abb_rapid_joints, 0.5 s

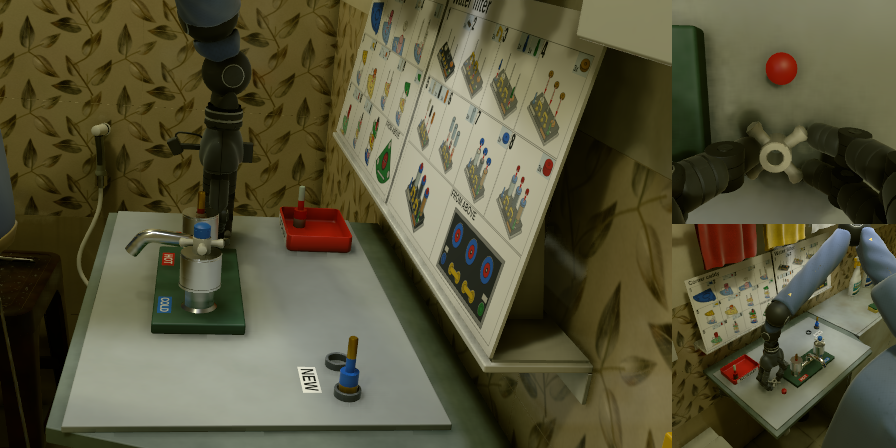R joints 126 -1 -111 120 -54 21 106, 497 185 31, -1 0 -100, -25 97 0, 30, tips 0 -27 176, 15 26 178, -15 25 178. Torso joints 505. Camera 816 -1072 510, -9 94 -33, 99 13 10
MoveAbsJ [125.8,-1.2,-111.4,119.6,-53.6,21.3,106.4], vmax, fine, tool0;
g_MoveTo 30.0;
Set_thumb [0.0,-27.4,176.3];
Set_index [15.2,25.6,177.7];
Set_middle [-15.2,24.7,177.8];
Set_torso [505.4];

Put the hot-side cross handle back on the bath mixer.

MoveAbsJ [129.6,0.6,-109.9,119.8,-53.5,25.6,96.6], vmax, fine, tool0;
g_MoveTo 15.5;
Set_thumb [0.0,-14.3,172.4];
Set_index [15.2,15.3,174.9];
Set_middle [-15.2,14.5,174.4];
Set_torso [507.6];
